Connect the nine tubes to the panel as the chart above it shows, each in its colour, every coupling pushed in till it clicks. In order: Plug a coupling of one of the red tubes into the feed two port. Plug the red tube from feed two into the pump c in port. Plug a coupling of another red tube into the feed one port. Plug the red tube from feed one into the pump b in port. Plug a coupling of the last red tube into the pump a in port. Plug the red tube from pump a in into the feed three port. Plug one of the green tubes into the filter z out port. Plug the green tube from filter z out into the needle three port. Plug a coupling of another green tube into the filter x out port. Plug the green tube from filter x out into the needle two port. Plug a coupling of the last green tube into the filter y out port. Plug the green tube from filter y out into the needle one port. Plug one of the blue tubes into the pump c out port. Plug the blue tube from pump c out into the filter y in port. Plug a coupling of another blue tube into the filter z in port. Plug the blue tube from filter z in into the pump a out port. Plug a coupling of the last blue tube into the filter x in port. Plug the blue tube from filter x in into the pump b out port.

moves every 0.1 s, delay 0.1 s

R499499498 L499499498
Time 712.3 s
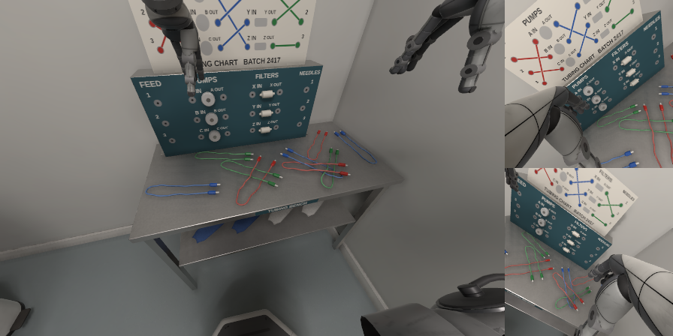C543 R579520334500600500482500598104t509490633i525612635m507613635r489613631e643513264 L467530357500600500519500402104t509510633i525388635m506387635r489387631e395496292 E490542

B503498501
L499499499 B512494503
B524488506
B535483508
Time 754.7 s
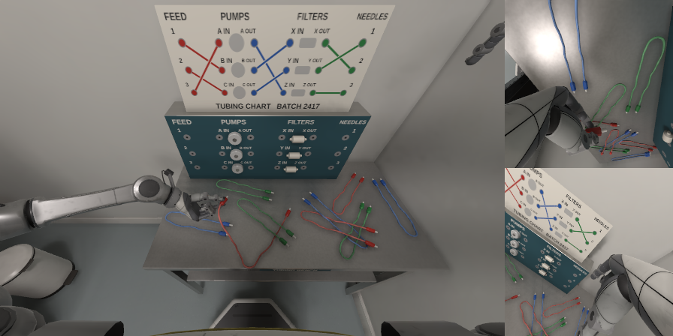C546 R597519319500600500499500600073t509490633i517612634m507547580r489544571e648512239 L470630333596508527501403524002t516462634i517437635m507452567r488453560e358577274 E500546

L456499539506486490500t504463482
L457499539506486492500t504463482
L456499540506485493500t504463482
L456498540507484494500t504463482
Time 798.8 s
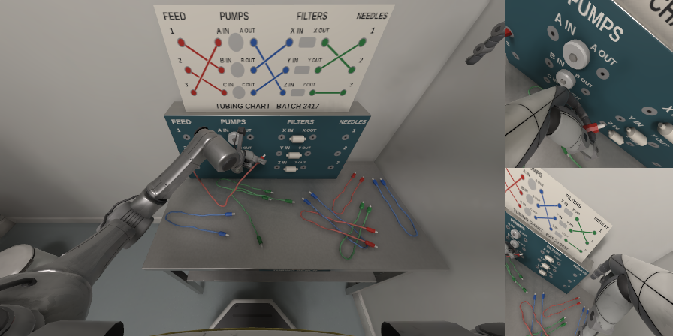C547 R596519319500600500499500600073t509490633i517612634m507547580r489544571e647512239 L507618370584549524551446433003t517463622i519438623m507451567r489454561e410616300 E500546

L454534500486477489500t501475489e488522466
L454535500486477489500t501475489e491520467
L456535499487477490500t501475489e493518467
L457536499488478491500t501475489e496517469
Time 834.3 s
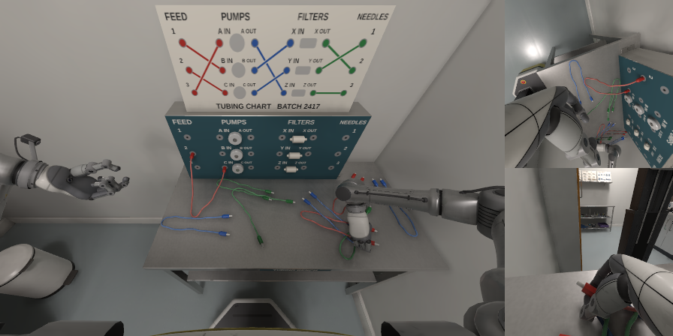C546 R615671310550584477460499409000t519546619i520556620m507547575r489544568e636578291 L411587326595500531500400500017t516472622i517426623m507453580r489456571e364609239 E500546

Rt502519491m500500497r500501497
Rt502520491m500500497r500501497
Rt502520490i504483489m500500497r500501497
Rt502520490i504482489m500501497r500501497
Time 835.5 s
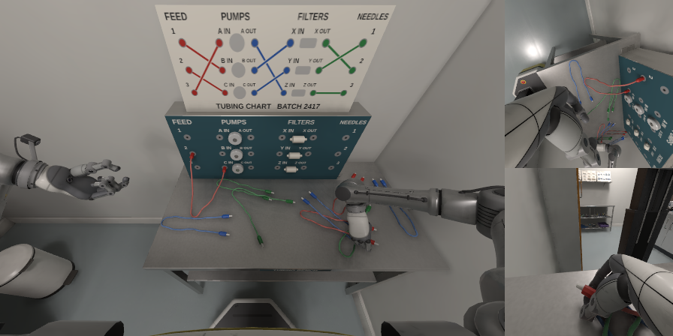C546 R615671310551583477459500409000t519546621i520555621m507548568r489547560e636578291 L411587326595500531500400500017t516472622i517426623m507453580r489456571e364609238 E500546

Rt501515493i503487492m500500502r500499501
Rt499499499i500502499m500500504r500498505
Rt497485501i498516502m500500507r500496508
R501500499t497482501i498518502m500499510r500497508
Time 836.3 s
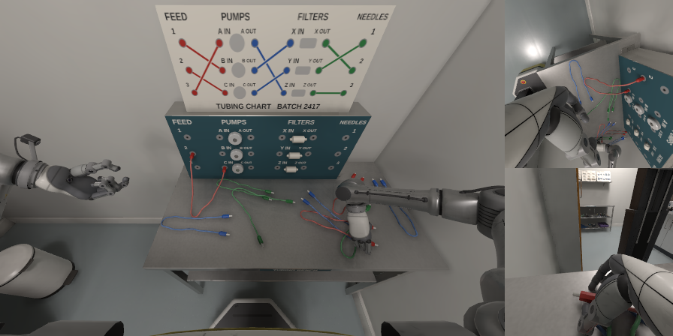C546 R615670310551583477459500409015t516529621i518574623m507547581r489543572e636578291 L411587326595500531500400500017t516472622i517426623m507453580r489456571e364609239 E500546

Rt499492502r500501501
R501501499
R500498499t499497501r500501500
R500493499
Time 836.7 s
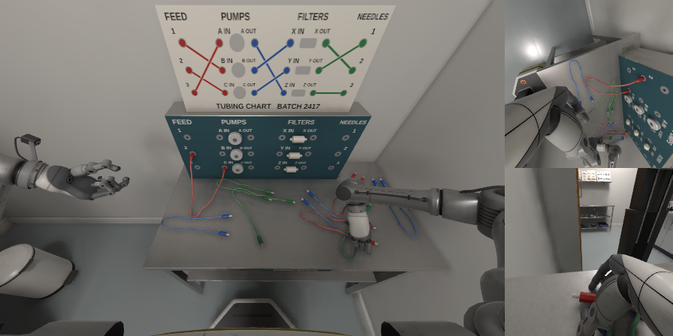C546 R615670310550583477459500409022t515523622i518574623m507547580r489544573e636578290 L411587326595500531500400500017t516472622i517426623m507453580r489456571e364609239 E500546

R498487500t500501500
R495483501t501505500r500500499
R488481506t501506499
R483481512r500499498
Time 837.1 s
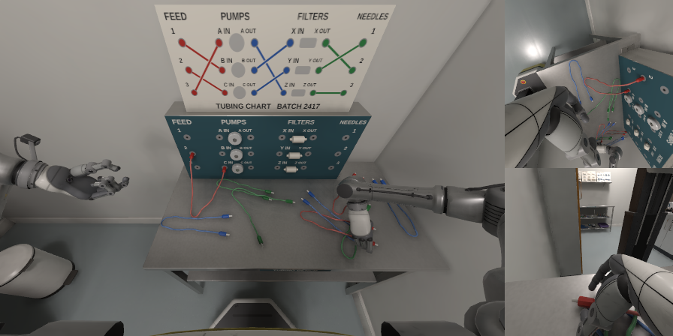C547 R614666310551583477459500409021t515523623i518574623m507547580r489544573e637575290 L411587326595500531500400500017t516472622i517426623m507453580r489456571e364609238 E500546

R482485512
R486489510t500501500
R492494505
hold
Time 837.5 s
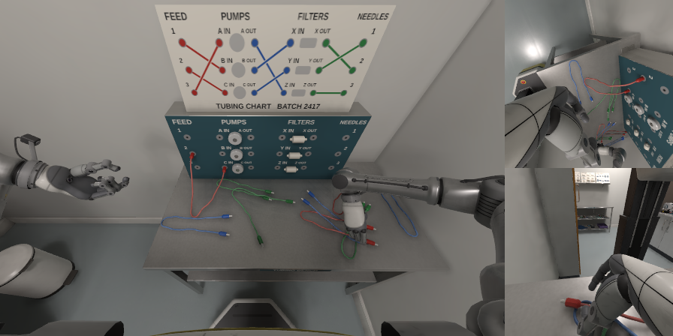C547 R607659315551583477459500409017t516527622i518574623m507547580r489543571e635574294 L411587326595500531500400500017t516472622i517426623m507453580r489456571e364608238 E500546

hold
hold
R506501497500499500500
R512503495500497499500e501498500
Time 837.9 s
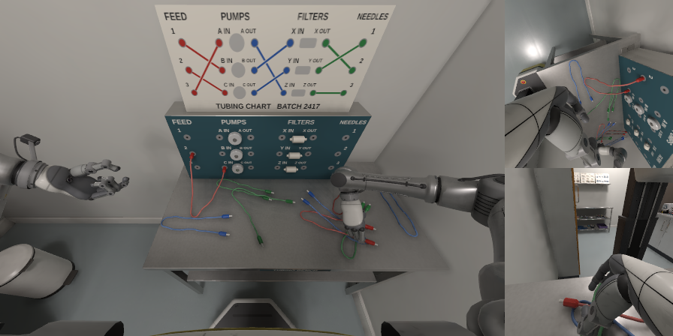C547 R606659315551583477459500409017t516528622i518574623m507547580r489543571e634574295 L411587326595500531500400500017t516472622i517426623m507453580r489456571e364609238 E500546

R518506491500496498500
R521509490499496498500
R517512492499496499500
R510514495
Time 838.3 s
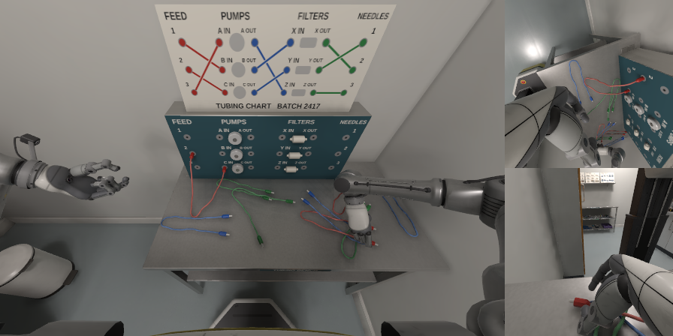C547 R614662312554582479464500407017t516528622i518574623m507547580r489543571e636574292 L411587326595500531500400500017t516472622i517426623m507453580r489456571e364608238 E500546

R504514497
R501512499
R500509499
R500506499
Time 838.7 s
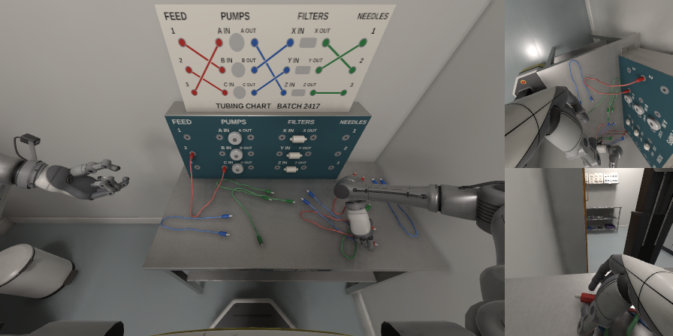C547 R615667312554582480466499406017t516528622i518574623m507547580r489543571e635577292 L411587326595500531500400500017t516472622i517426623m507453580r489456571e364608238 E500546

hold
hold
hold
hold
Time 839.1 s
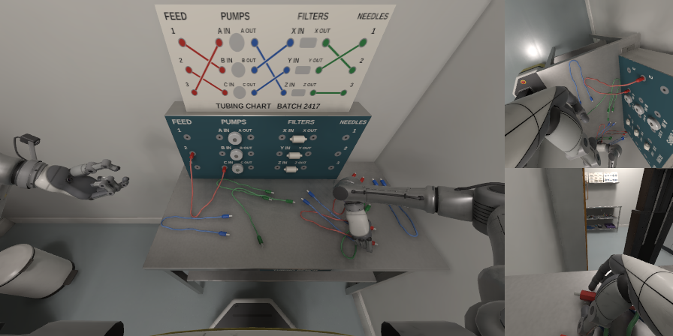C547 R615669312554582480466499406017t516528622i518574623m507547580r489543571e635578292 L411587326595500531500400500017t516472622i517426623m507453580r489456571e364608238 E500546

Rt500503500i500497500
R500500498t500504500i500496500
Rt501504500i501496500
R500500498t501504500i501496500
Rt501504500i501496500
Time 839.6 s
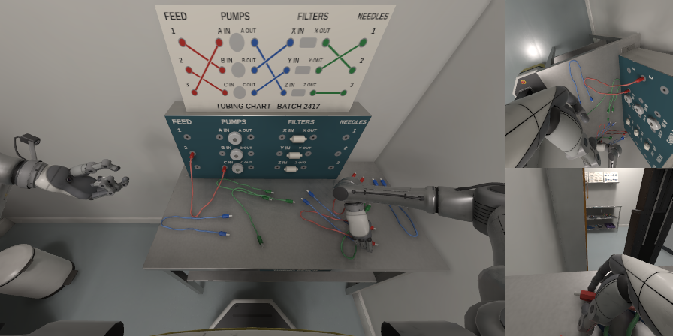C547 R615669311554582480466500406011t517531622i518570623m507547580r489543571e635578292 L411587326595500531500400500017t516472622i517426623m507453580r489456571e364608238 E500546

Rt501504500i500496500
Rt501504500i500496500
Rt501504500i500496500
Rt500499500i499500500
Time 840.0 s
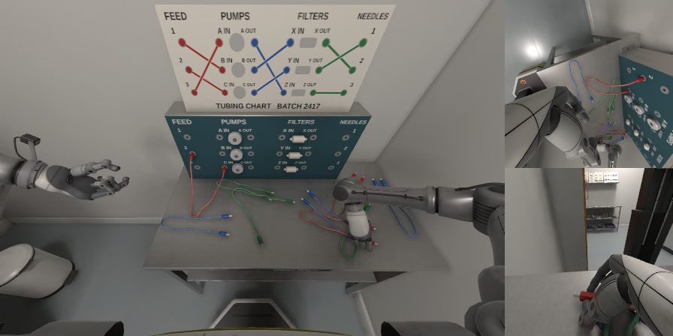C547 R615669311554582480466499406004t517536622i519566624m507547580r489543571e635578292 L411587326595500531500400500017t516472622i517426623m507453580r489456571e364608238 E500546

Rt501509497i502490496m500500499r500500499
Rt502519493i504481490m500500496r500500497
Rt503526489i505476486r500500497
Rt503525489i503476485m500500496r500500497
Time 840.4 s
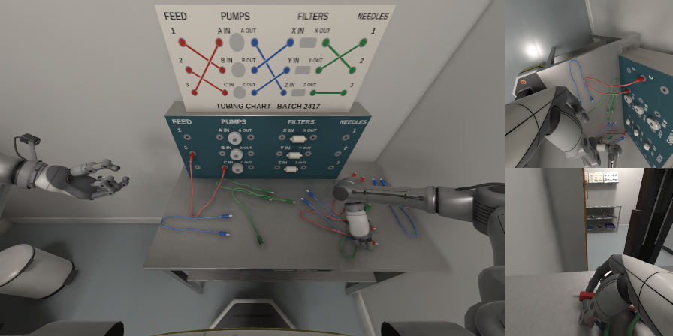C547 R615669311554582480466499406001t518538622i522563623m507547577r489543569e635578292 L411587326595500531500400500017t516472622i517426623m507453580r489456571e364608238 E500546

Rt503525489m500500497r500500497
Rt503524489m500500497r500500497
Rt502524489m500500497r500500497
Rt502524489m500500497r500501497
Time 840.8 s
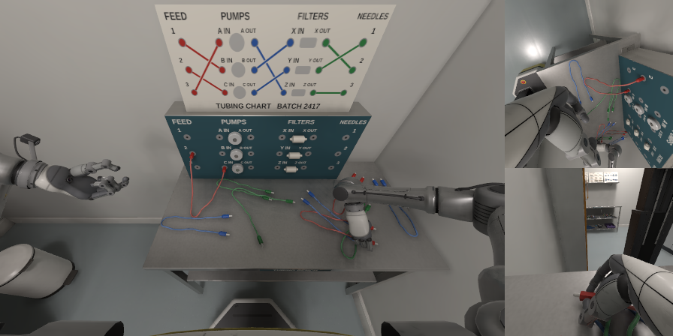C547 R615669311554582480466500406001t518538621i519563623m507547573r489543565e635578292 L411587326595500531500400500017t516472622i517426623m507453580r489456571e364608238 E500546

Rt502524489m500500497r500501497
R501499499t502524489m500500497
R500496499t502524489m500501497r500501498
R500491499500500499500t502524489
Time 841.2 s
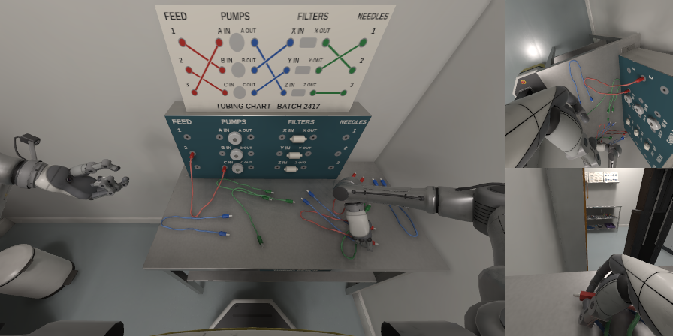C547 R615669311554582480466499406001t518538621i519563623m507547569r489544562e635578292 L411587326595500531500400500017t516472622i517426623m507453580r489456571e364608238 E500546

R500483499499500496500t502524489m500501499r500502499
R499474499497499492500t502524490e497486510
R494467500496497489500t502524490e490476522
R487462502496494486500t502524489e483470531
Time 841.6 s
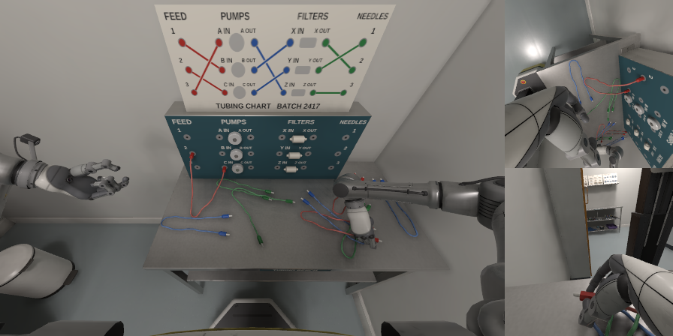C546 R614659311562575479468500405001t518538621i519563623m507548568r489546560e634571296 L411587326595500531500400500017t516472622i517426623m507453580r489456571e364608239 E500546

R476459503497489485500t502524489e474468538
R467458503498485486500t502524489e465465543
R462457503498481486500t502524489i504478486e454463547
R460457503498480487500t502524490i504478487e445460547
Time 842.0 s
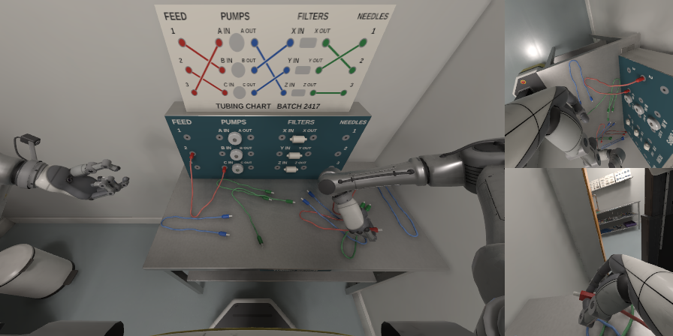C547 R603641313579560492489502401001t518539621i520563623m507548568r489546561e621556313 L411587326595500531500400500017t516472622i517426623m507453580r489456571e364608238 E500546

R459457504499480488500t502524489e436458544 Le500499501
R459457504500480489500t502524489e428455539
R459458503502480490500t502524489e421452532
R459458503503480491500t502524489e420450522
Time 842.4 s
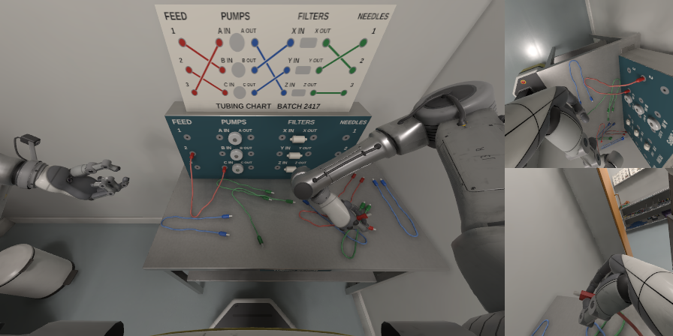C547 R588625316586549515516502401000t518539621i519562623m507548568r489546561e601542325 L411587326595500531500400500017t516472622i517426623m507453580r489456571e364608238 E500546

R460459503504480492500t502524489e426457512
R460459503504480494500t502524489e427458503
R460460504504481496500t502524489e427454495
R460461504504481497500t502524489e432454487
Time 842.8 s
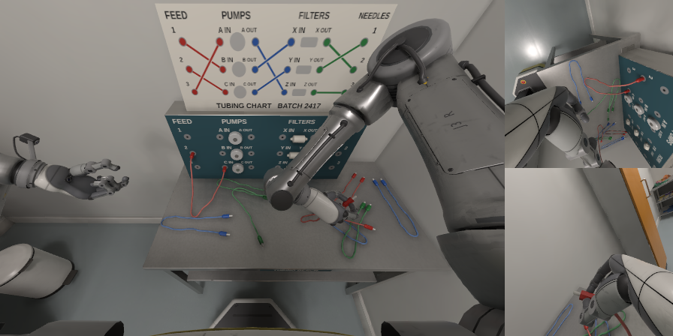C547 R569605319580537546548506412000t518539621i519562622m507548568r489546561e562518330 L411587326595500531500400500017t516472622i517426623m507453580r489456571e364608238 E500546

R459461504505481499500t502524489e440455479
R459462504505481501500t502524489e449455474
R459462504505481502500t502524489e454454468
R460463505505482503500t502524489e460456464
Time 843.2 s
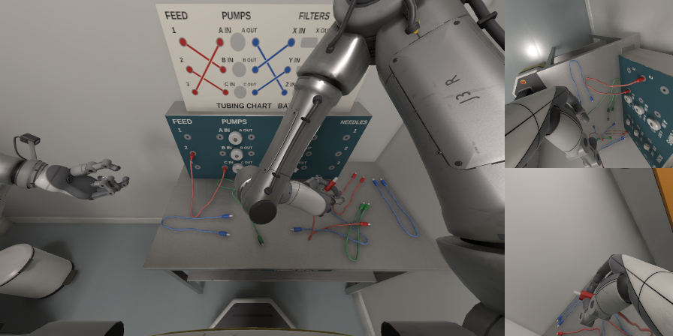C547 R553591322566534567568511427000t518539621i519563623m507548568r489546561e544503323 L412587326595500531500400500017t516472622i517426623m507453580r489456571e364608238 E500546

R459464505505482504500t502524489e474462467
R458465506505482505500t502524489e485466471
R458466507504482506500t502524489e484465465
R458470508504483507500t502524489e487469466
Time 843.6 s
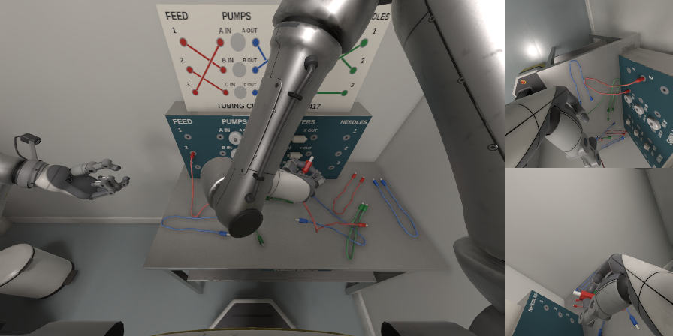C547 R531574326541532585585521451000t518539621i519563623m507548568r489546561e530482304 L412587326595500531500400500017t516472622i517426623m507453580r489456571e364608239 E500546

R456480511502484508500t502524489e494483480
R455493515499485509500t502524489e499497496
R455506521497487509500t502524489
R455516524495488509500t502524489
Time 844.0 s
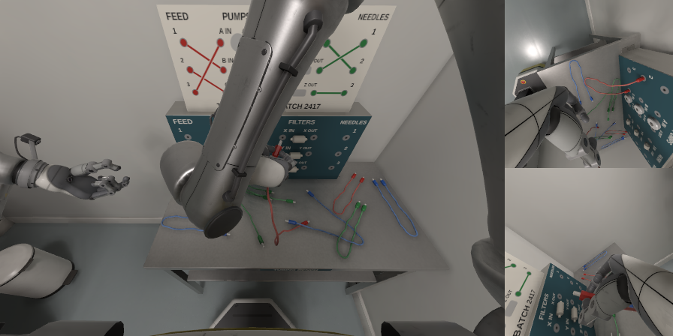C546 R513569331521535591590530468000t518539621i519563623m507548568r489546561e529477300 L412587326595500531500400500017t516472622i517426623m507453580r489456571e365608239 E500546

R455520525494488509500t502524489
R455520524493487509500t502524489
R455520524493487510500t502524489
R456520524493488510500t502524489
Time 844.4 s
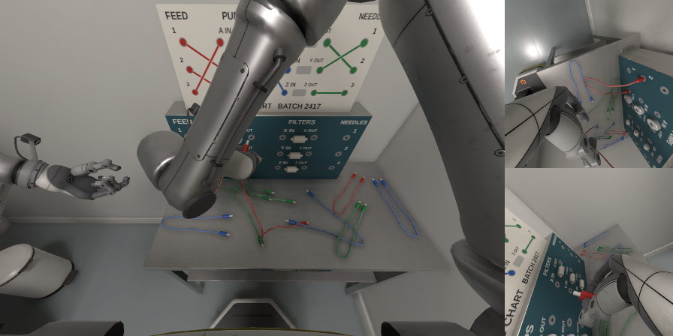C547 R490579343499546589589540480000t518539621i519563623m507548568r489546561e527487307 L412587326595500531500400500017t516472622i517426623m507453580r489456571e365608239 E500546

R455521525493488510500t502524489
R455522525494488510500t502524489
R455522525494488511500t502524489
R456521525493489511500t502524489
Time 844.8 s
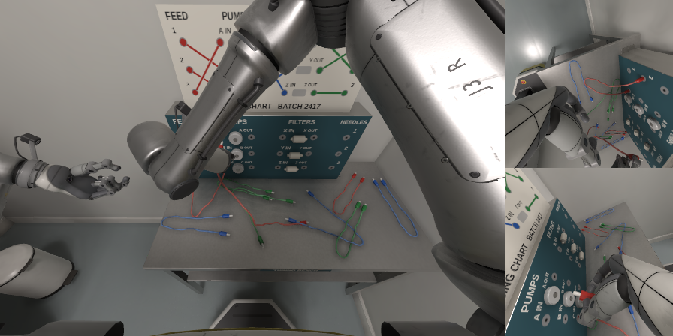C547 R472587352481552583586549489000t518539621i519563623m507548568r489547561e526496313 L412587326595500531500400500017t516472622i517426623m507453580r489456571e364608239 E500546

R456521525493489511500t502524489i505477486
R455521525493489511500t502524489
R455521525493489511500t502524489
R456521526493489511500t502524489
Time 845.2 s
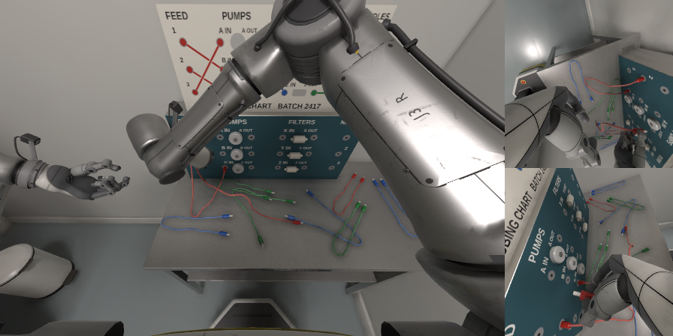C547 R451596362462556573580560495001t518539621i519563623m507548568r489547561e523508319 L412587326595500531500400500017t516472622i517426623m507453580r489456571e364608238 E500546

R461520526494490510500t502524489
R468517527495492508500t502524489
R480510528497494506500t502524489
R491506528t502524489e494518501
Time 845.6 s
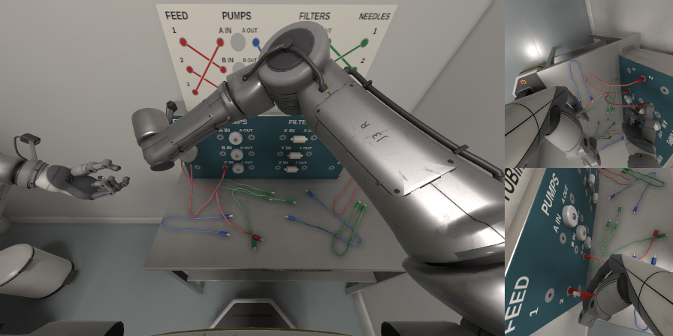C547 R434603373447557562573569499001t518539621i519563623m507548568r489547561e520522322 L412587326595500531500400500017t516472622i517426623m507453580r489456571e365608238 E500546

R499502522500499502500t502524489e495513501
R502501514t502524489e497511501
R503500507t502524489e499506500
Rt502524489
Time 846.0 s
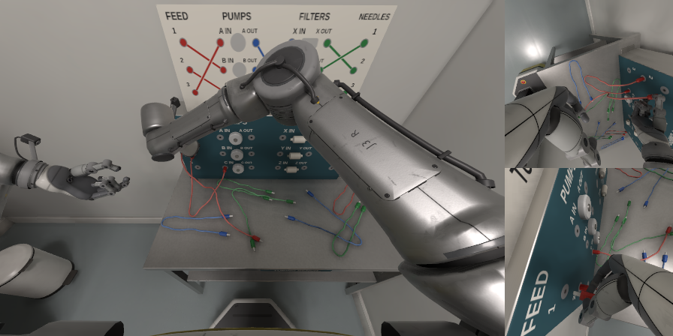C547 R432604381444556561571570500000t518539621i519563623m507548568r489547561e518527322 L412587326595500531500400500017t516472622i517426623m507453580r489456571e365608238 E500546

Rt502524489
Rt502524489
Rt502524489
Rt502524489
Rt501524489
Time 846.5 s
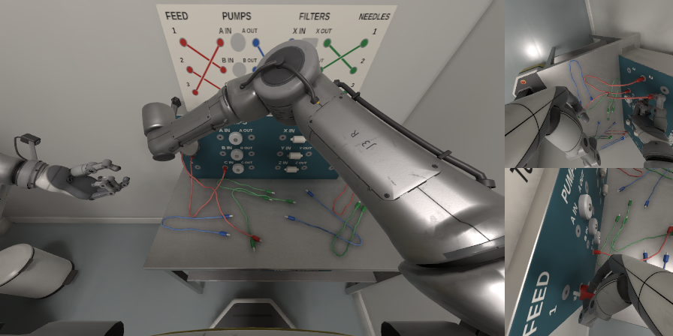C547 R433604381444556561571570500000t518539621i519563623m507548568r489547561e518528322 L412587326595500531500400500017t516472622i517426623m507453580r489456571e365608238 E500546

R502499498t501524489
Rt501524489
Rt501524489
Rt501524489
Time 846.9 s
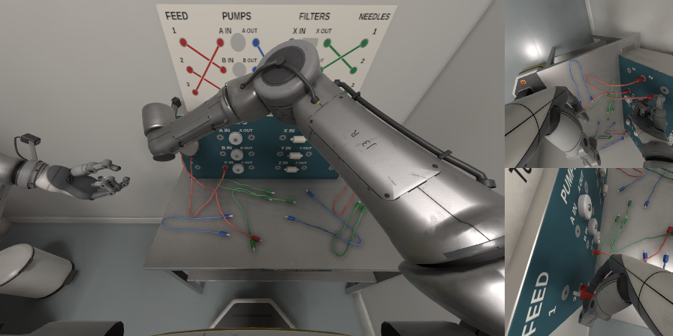C547 R433605381444556561571570500000t518539621i519563623m507548568r489547561e518528322 L412587326595500531500400500017t516472622i517426623m507453580r489456571e365608238 E500546

Rt501524489
Rt501524489
Rt501524489
Rt501524489
Rt501524489
Rt501524489
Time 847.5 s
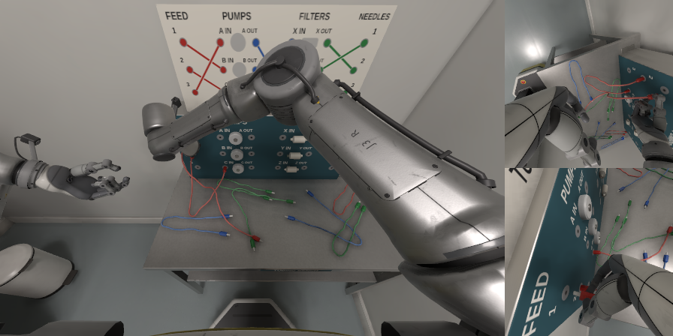C547 R433605381444556561571570500000t518539621i519563623m507548568r489547561e518528322 L412587326595500531500400500017t516472622i517426623m507453580r489456571e365608238 E500546

Rt501524489
Rt501524489
Rt501524489
Rt501524489
Rt501524489
Rt501524489
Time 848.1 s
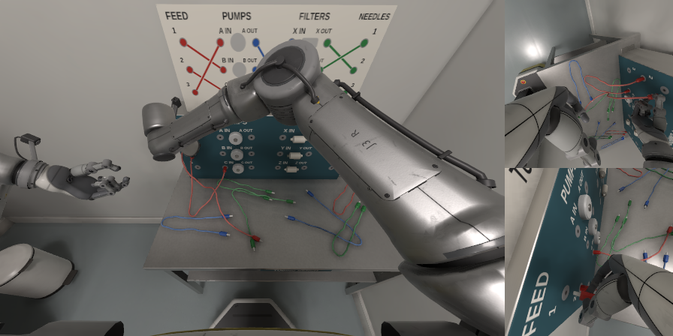C547 R433605381444556561571570500000t518539621i519563623m507548568r489547561e518528322 L412587326595500531500400500017t516472622i517426623m507453580r489456571e365608238 E500546

Rt501524489
Rt501524489
R501499502497499500500t501524489
R501499504493497500500t501524489
R501500507490495501500t501524489
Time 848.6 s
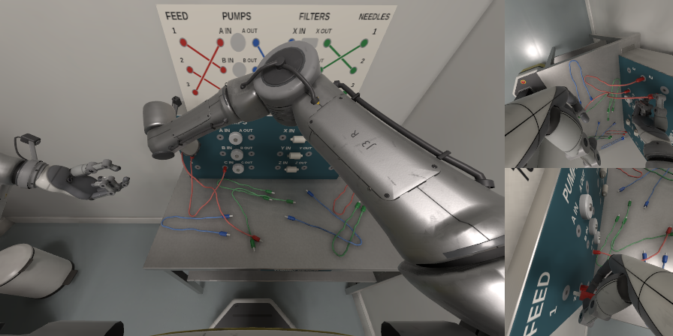C547 R433605382444558559571570499000t518539621i519563623m507548568r489547561e518528323 L412587326595500531500400500017t516472622i517426623m507453580r489456571e365608238 E500546

R500500509489495501500t501524489
R500499508491497500500t501524489i505477486
R500499506495498500500t501524489
R501498505t501524489
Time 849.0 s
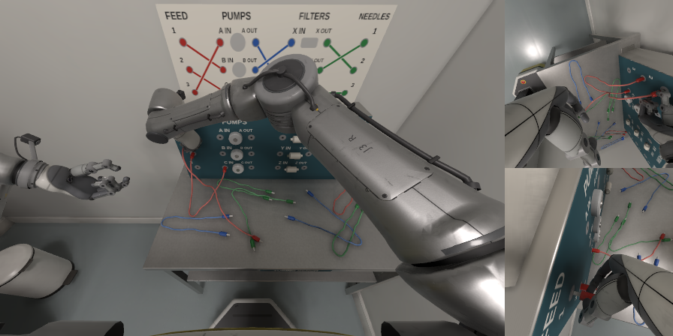C547 R432605385441565547571570493000t518539621i519563623m507548568r489547561e518532323 L412587326595500531500400500017t516472622i517426623m507453580r489456571e365608238 E500546

R502498504t501524489
R502498507t501524489
R502498509t501524489
R502498510t501524489e494515499
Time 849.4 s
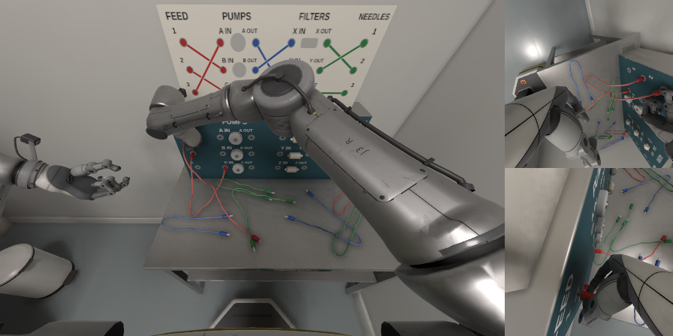C546 R432605388440566546571570493001t518539621i519563623m507548568r489547561e517534324 L412587326595500531500400500017t516472622i517426623m507453580r489456571e365608238 E500546

R502498511t500524489e493516499
R503499510t500523490e492512499
R502499506t500523489
R502499501t502524490
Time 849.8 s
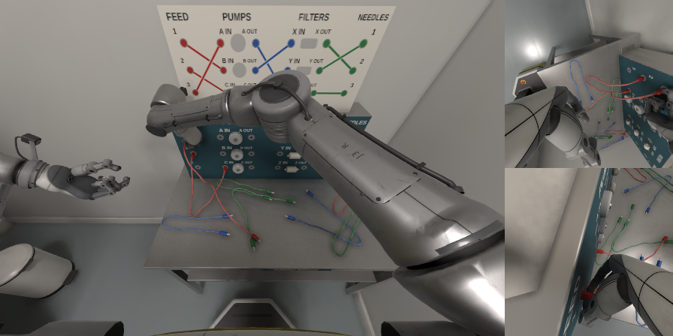C546 R432605391440566546571570493001t518539621i519564623m507548568r489547561e517538324 L412587326595500531500400500017t516472622i517426623m507453580r489456571e365608240 E500546

R502499496t502524490
R502499496t502524490
R502499496t502524489
Rt503524489
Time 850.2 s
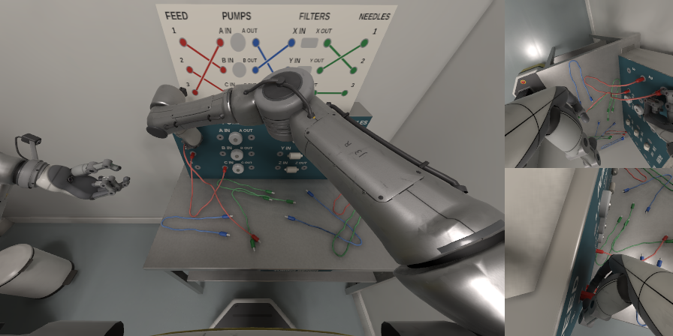C547 R432605389440565546571570493001t518539622i519563623m507548568r489547561e518537324 L412587326595500531500400500017t516472622i517426623m507453580r489456571e365608238 E500546

Rt503524489
Rt502520492i504481489
Rt501508498i502492497
Rt500499500i500499500
R501499497i500501500
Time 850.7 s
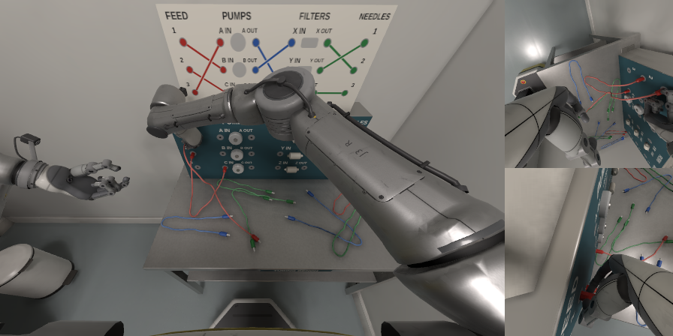C547 R432605389440565546571570493002t518538622i519564624m507548568r489547561e518537324 L412587326595500531500400500017t516472622i517426623m507453580r489456571e365608238 E500546

Rt500500499
Rt500500499i500500499
Rt500498499i500502499
Rt499494500i499506499m500499503r500499503
Rt498491501i498509500m500499506r500499506
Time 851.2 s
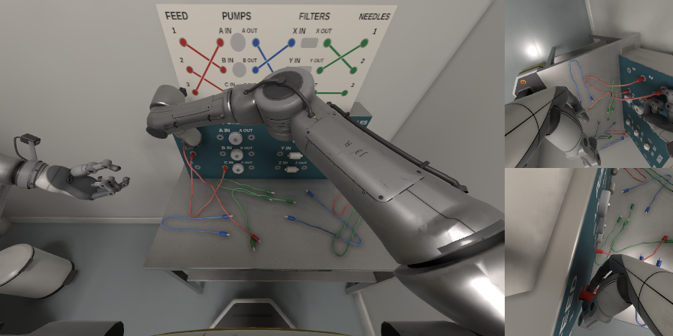C547 R432605389440565546571570493006t517536621i519566624m507548568r489547561e518537324 L412587326595500531500400500017t516472622i517426623m507453580r489456571e365608238 E500546

Rt499494501i499506500m500500506r500499506
Rm500500507r500499506
Rm500500506r500498505
R502498498
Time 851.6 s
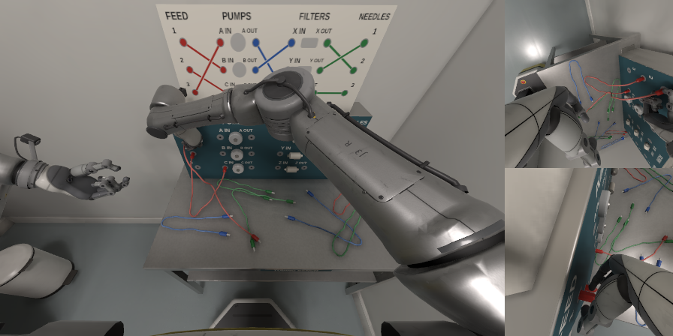C547 R432605389440565546571570493017t516528622i517574623m507547575r489545568e518537324 L412587326595500531500400500017t516472622i517426623m507453580r489456571e365608238 E500546

R503496496m499500502
R505494493
R510489484m500500501
R514485473499501499500
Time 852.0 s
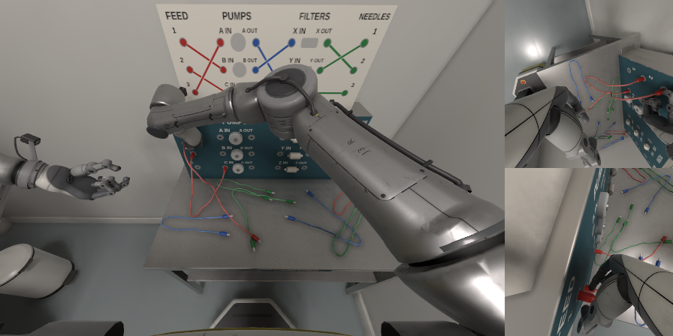C547 R433604388440565547571570493017t516528622i517574623m506547579r489543571e520535324 L412587326595500531500400500017t516472622i517426623m507453580r489456571e365608238 E500546

R519484461497506498500
R521486450494512497500e512474499
R524489444491519496500e505475496
R526494443489524494500e499481495
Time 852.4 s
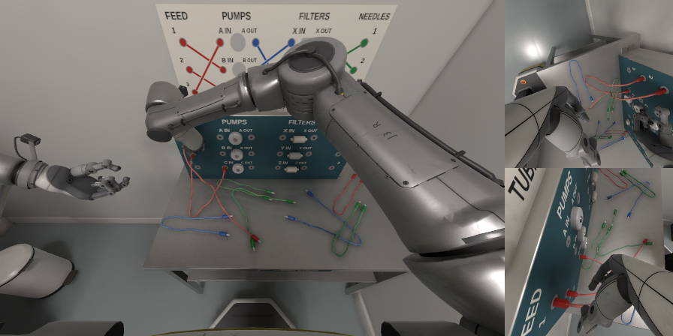C547 R440599373446568549571568485017t516528622i517574623m507547580r489543571e528525326 L412587326595500531500400500017t516472622i517426623m507453580r489456571e364608238 E500546

R528502446487528493500e496490496
R528508450486530492500e495497497
R529514455486531492500e496503499
R530518460486531492500e499509502
